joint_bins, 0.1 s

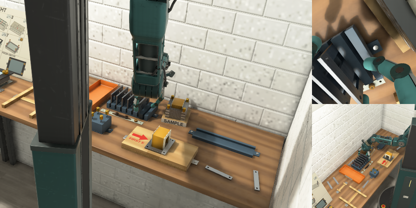R joints -83 16 73 12 -49 162, 118 455 53, 0 1 -100, 11 -99 -1, 86, tips 0 -74 152, 7 4 153, -62 36 153. Torso joints 811. Base. Camera 88 -767 794, 3 85 -52, 100 2 9

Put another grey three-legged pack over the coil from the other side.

128 128 128 128 128 128 122 128 128 128 128 128 128 131 126 129 128 128 128 128
